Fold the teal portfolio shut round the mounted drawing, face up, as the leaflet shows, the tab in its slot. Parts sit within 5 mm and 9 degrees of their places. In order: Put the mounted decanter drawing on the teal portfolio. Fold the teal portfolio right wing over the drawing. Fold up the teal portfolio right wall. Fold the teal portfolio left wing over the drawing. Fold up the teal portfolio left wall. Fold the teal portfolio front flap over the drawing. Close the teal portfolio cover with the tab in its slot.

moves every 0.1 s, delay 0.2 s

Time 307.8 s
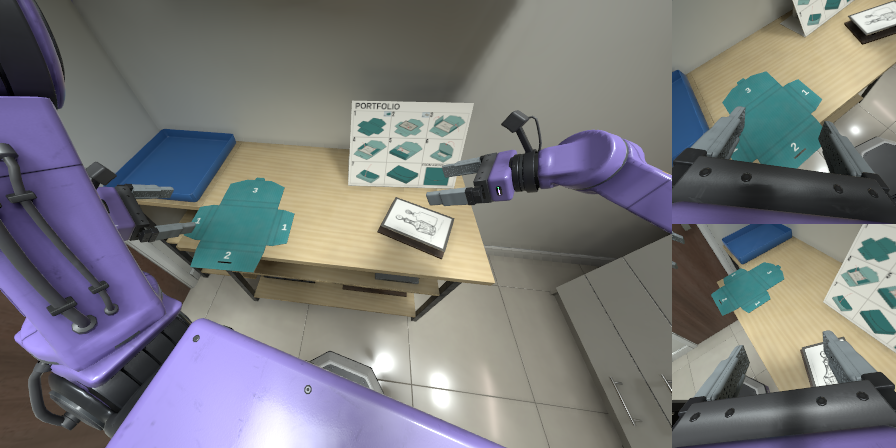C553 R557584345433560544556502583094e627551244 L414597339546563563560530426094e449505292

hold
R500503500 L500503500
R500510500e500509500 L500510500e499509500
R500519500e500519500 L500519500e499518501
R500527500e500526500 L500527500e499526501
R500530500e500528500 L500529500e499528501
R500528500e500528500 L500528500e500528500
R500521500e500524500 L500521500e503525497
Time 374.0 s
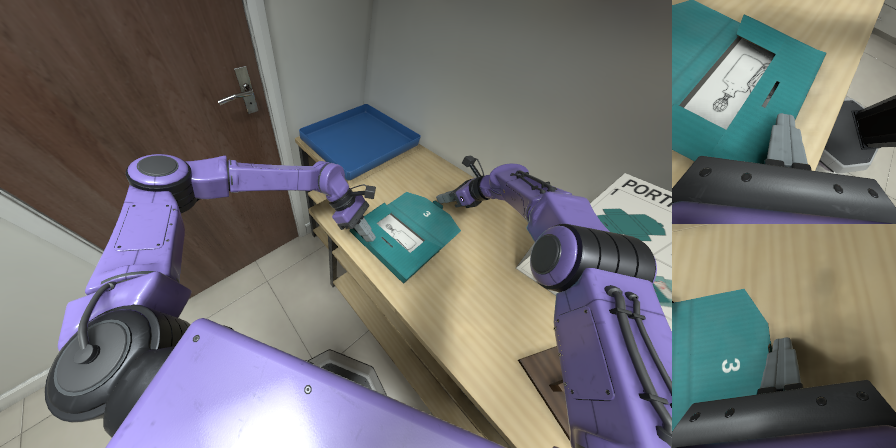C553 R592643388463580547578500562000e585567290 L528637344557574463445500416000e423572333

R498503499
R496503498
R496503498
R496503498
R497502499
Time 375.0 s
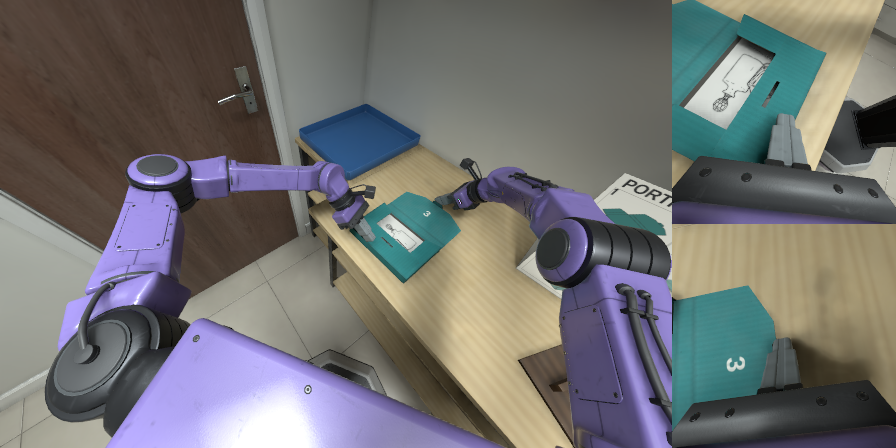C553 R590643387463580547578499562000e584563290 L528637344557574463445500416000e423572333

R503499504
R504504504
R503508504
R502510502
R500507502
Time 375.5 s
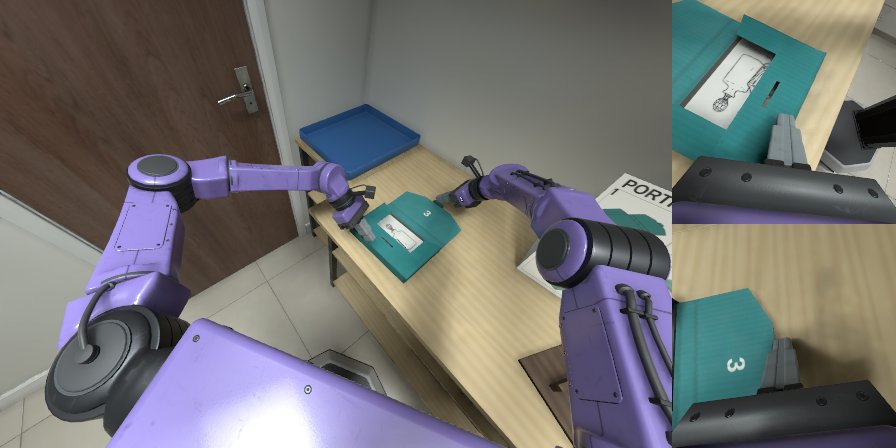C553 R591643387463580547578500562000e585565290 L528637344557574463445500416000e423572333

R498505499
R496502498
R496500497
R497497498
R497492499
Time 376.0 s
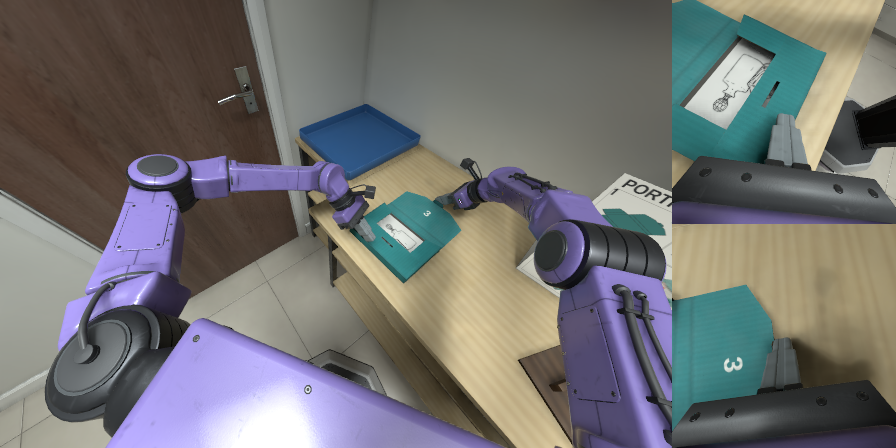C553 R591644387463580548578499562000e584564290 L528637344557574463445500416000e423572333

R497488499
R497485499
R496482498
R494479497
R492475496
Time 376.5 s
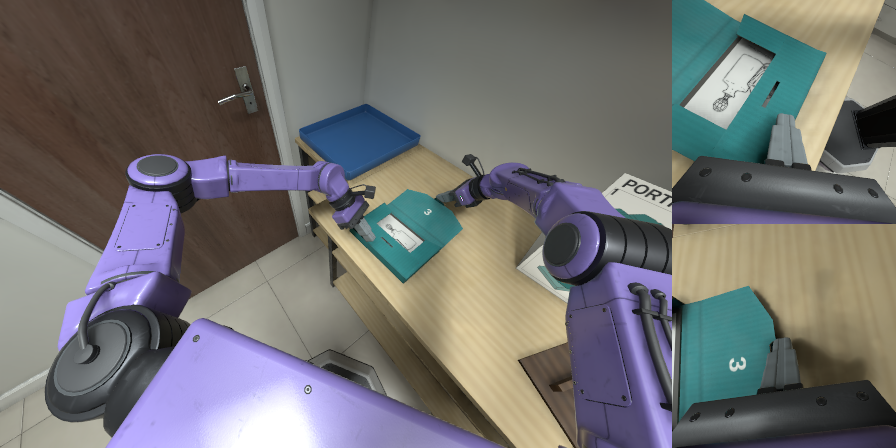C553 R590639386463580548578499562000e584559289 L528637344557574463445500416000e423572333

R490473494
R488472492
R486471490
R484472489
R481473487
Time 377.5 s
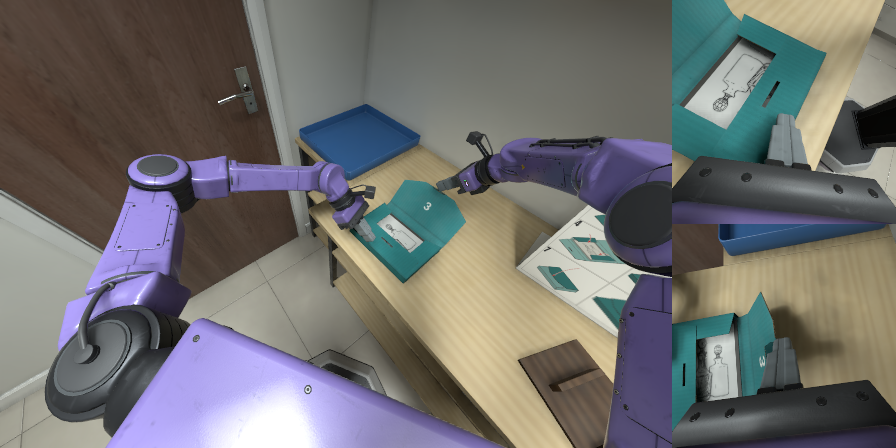C553 R578616377463580548578499562000e575533281 L528637344557574463445500416000e423572333

R469487477
R471494479
R479502485
R486508490
R487510490
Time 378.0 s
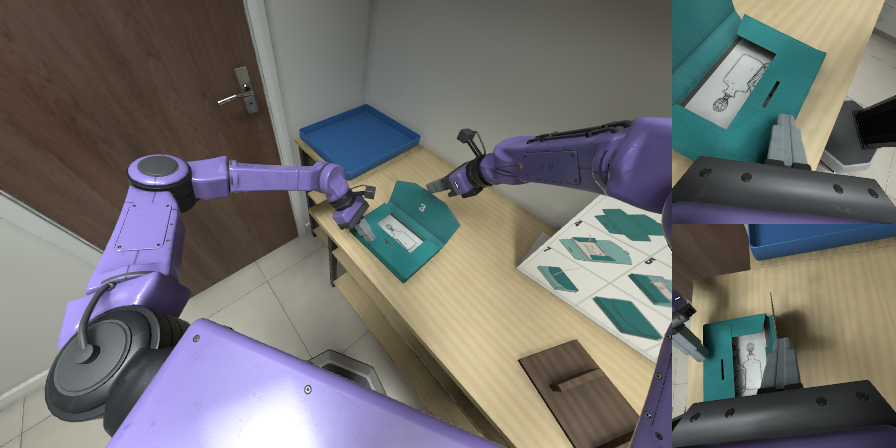C553 R566611368463580548578499562000e569522273 L528637344557574463445500416000e423572333

R481508485
R474507480
R469509476
R469513476e490491489
R471518477e494494493
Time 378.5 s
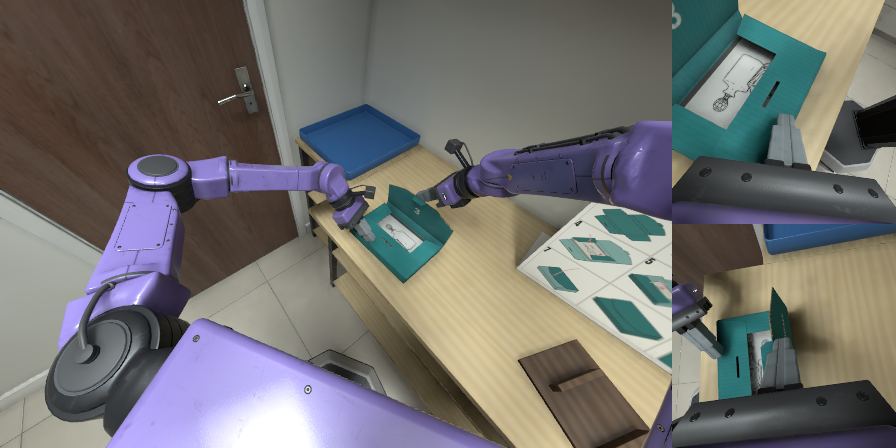C553 R557614361463580548578499562000e567518270 L528637344557574463445500416000e423572333

R474523480e498499498
R477526483
R481529486
R485529488
R489528491
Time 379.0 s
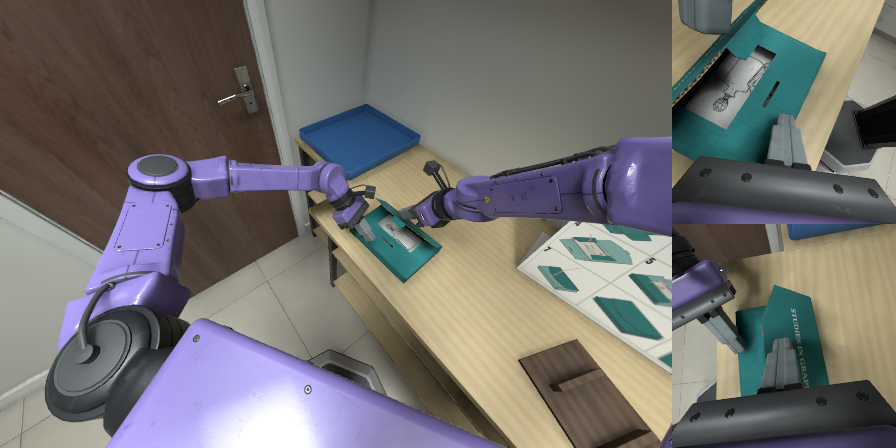C553 R547622352463580548578499562000e567517269 L528637344557574463445500416000e423572333

R492525494
R495521496
R497516498
R499510499
hold
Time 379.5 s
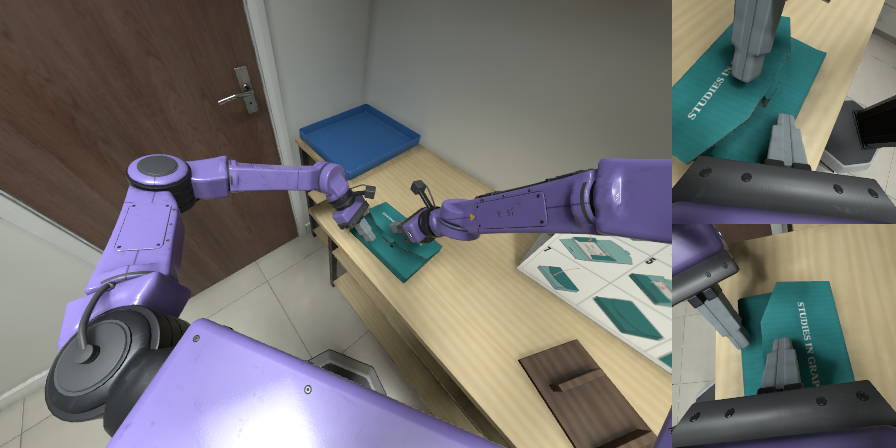C553 R543632349463580547578500562000e573522272 L528637344557574463445500416000e423572333

hold
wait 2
R500502501 L499508499
R500503501 L498508498
R500504501 L496508497
L495508496
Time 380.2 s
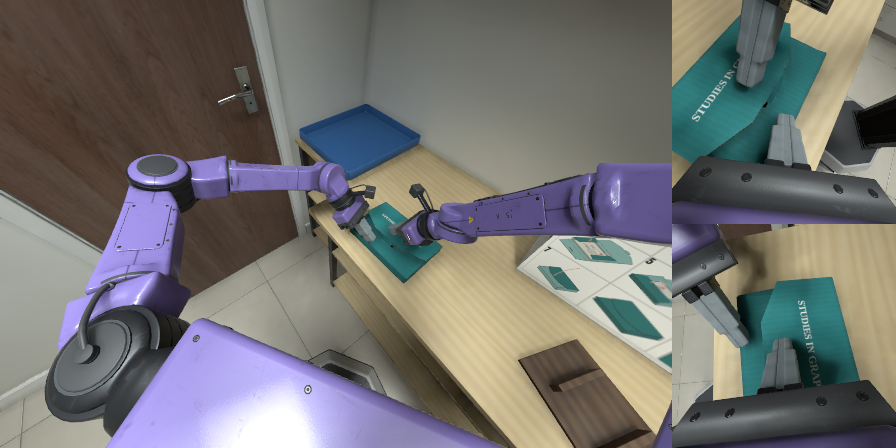C553 R543633349463580547578500562000e575523273 L528637344557574463445501416000e423572333

hold
hold
hold
hold
hold
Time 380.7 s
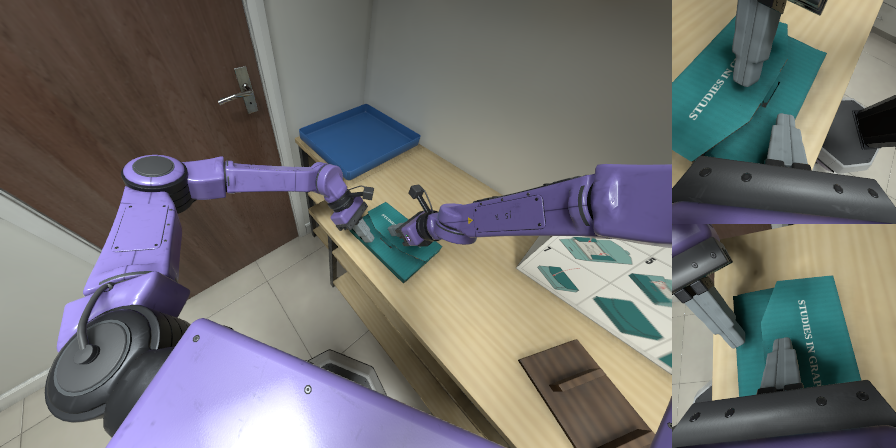C553 R543633349463580547578500562000e575523273 L527637343557574464445501416000e421572333

R501502501 L499508499
R501503501 L498508499
R500504501
R500505502
R500506502
R501507502
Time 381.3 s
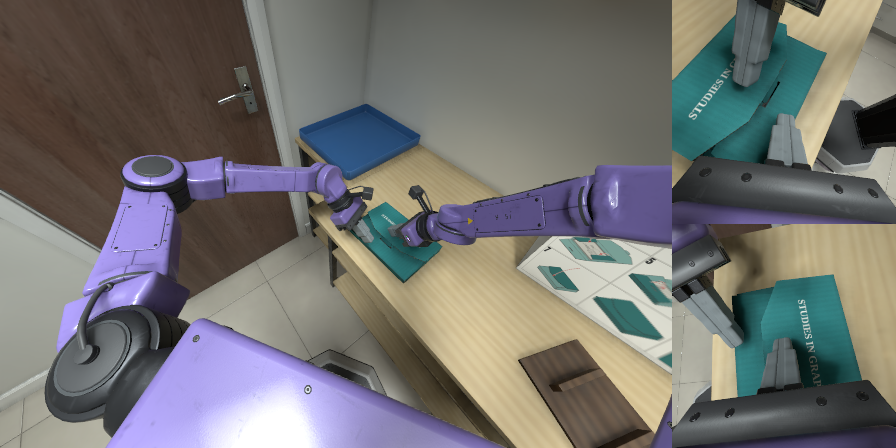C553 R542634349463580547578500562000e576524274 L526637343557574463445501416000e421572333

hold
hold
hold
R500501501
hold
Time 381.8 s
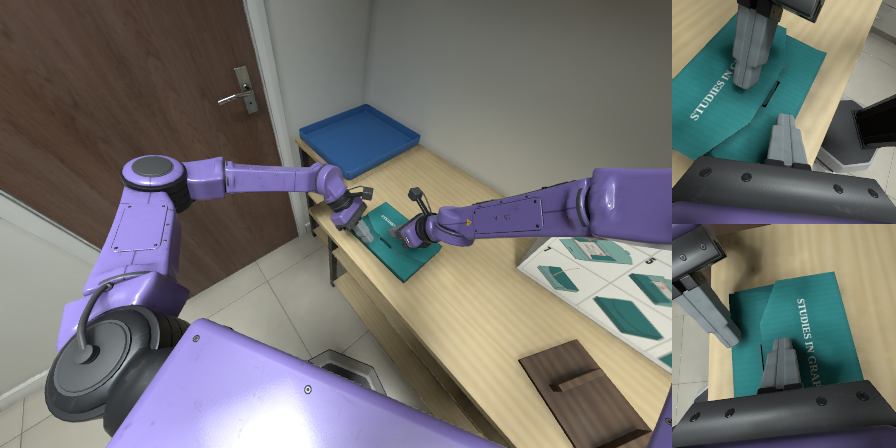C553 R543635349463580547578500562000e577525274 L526637343557574463445501416000e421572333

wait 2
R500502501 L501508501
R500503501 L502508501
R500505501 L502508502
R500506501
R500506501 L501508501
R500505501
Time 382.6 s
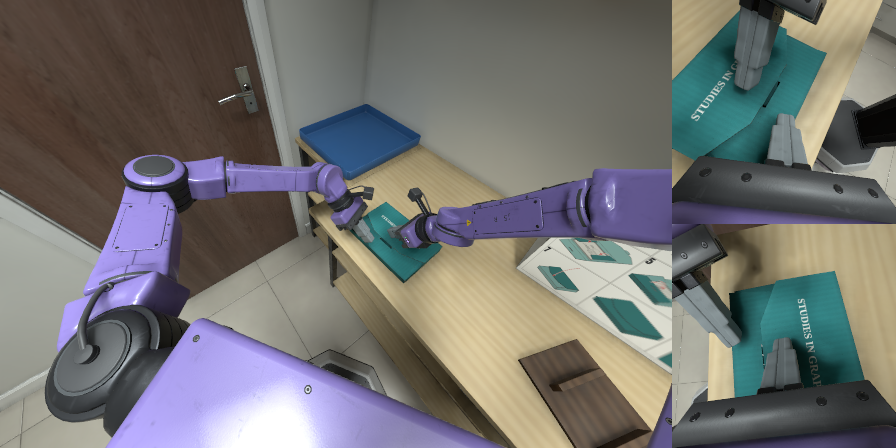C553 R543636349463580547578500562000e578526275 L527637343557574463445500416000e422572333

R500506501
Re500503502
R500505501
hold
hold
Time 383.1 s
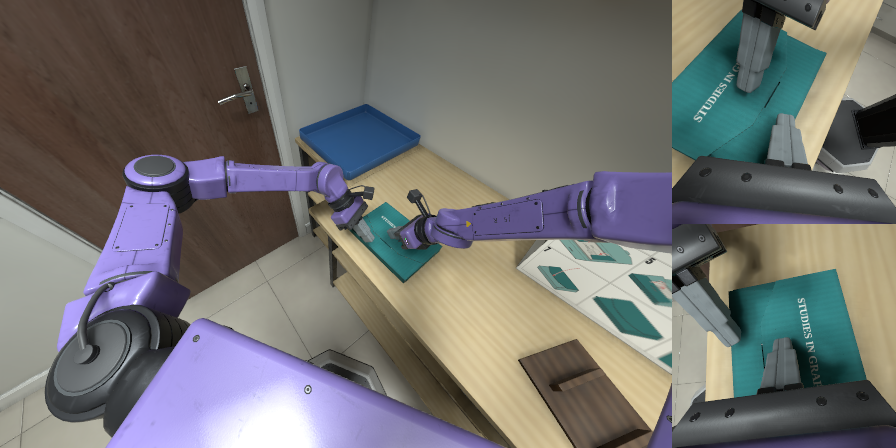C553 R543637349463580548578499562000e579527275 L527637344557574463445501416000e422572333

hold
R501502501 L500504500
R501497501 L500499500
R501490501 L498490501
R503481500500500500540 L494481502500499501540
R510473497500501500540 L484473506501494500540
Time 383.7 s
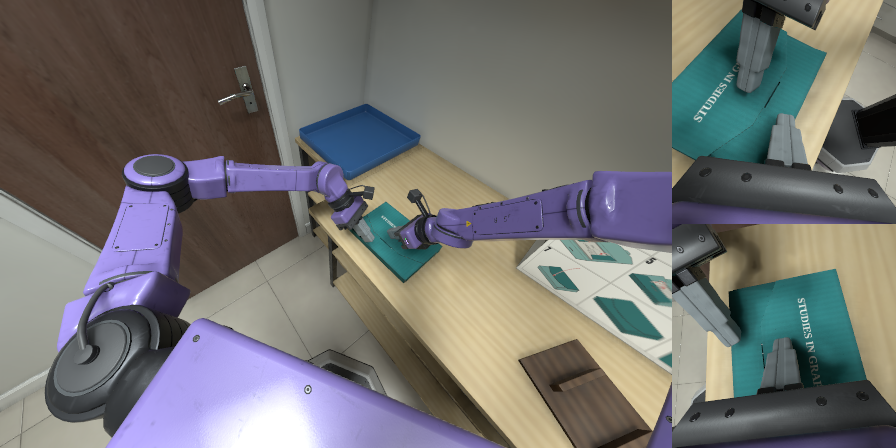C553 R543636349463580547578500562000e577525274 L527637343556574463445500416000e421572332

R518469494500502500540 L472471510500488500540
R528467492500504500540 L461471515500484500540
R534467490500504500539 L455472519500482500540
R539467490500505500500 L452473520500481500518
R538468489500505500500e493481475 L453474519500481500500
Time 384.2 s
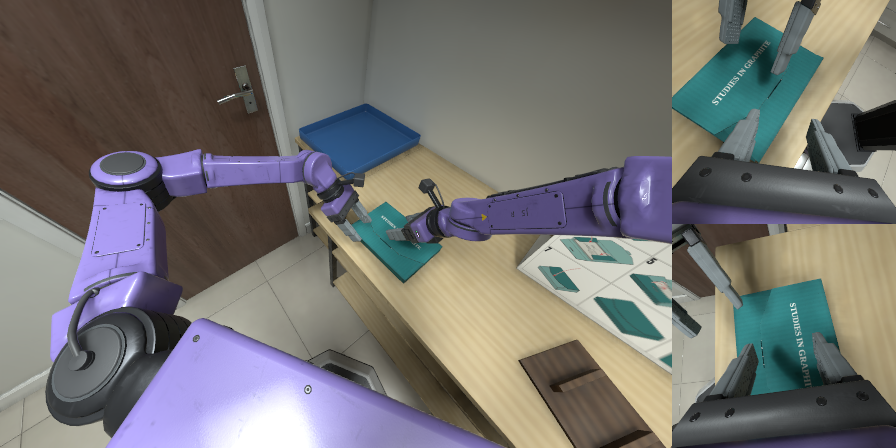C553 R549625347464580548580500560093e573516265 L517626347561574471457500410086e408567326

R533474491 L460479515499484500500
R524480493500503500500 L470484511499488500500
R514489496 L483491507
L493496504500497501500
hold
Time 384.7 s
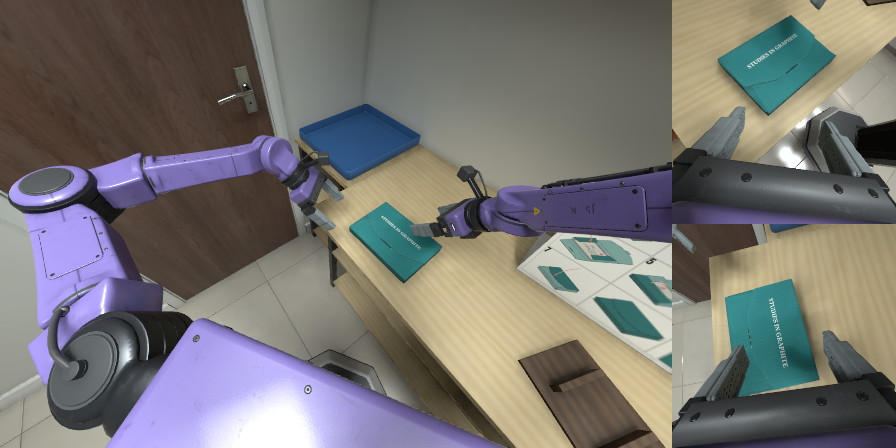C553 R563614343466580551583500555094e571510257 L501617354566574486479500402094e395566315

hold
hold
hold
hold
L500500499
R500499499 L500499498
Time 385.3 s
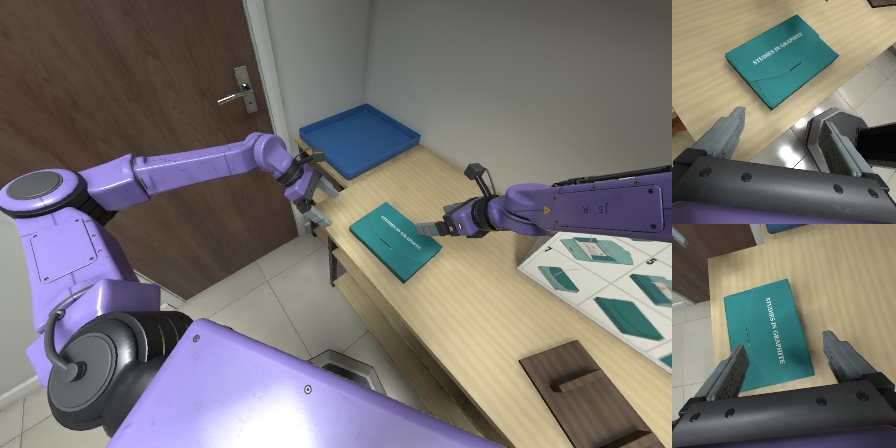C553 R563613343467580551583500555094e571510256 L500616354566574487480500402094e394566315

L499499498
hold
R500500499
hold
hold
hold
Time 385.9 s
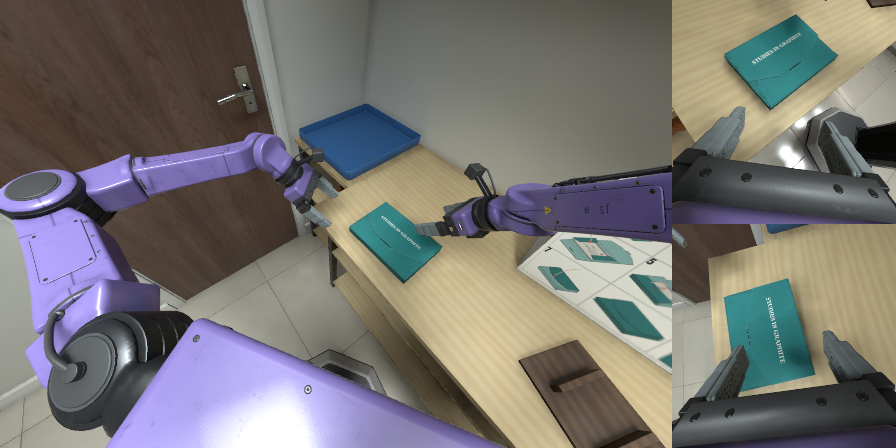C553 R563613342467580550583500555094e571509256 L499616354566574487480500402094e394566315

hold
hold
hold
hold
hold
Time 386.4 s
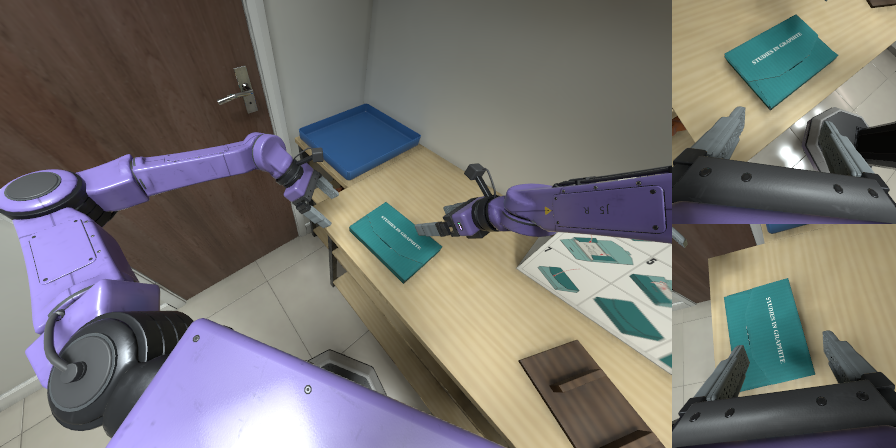C553 R563613342467580550583500555094e571509256 L499616354566574487480500402094e394566315

done
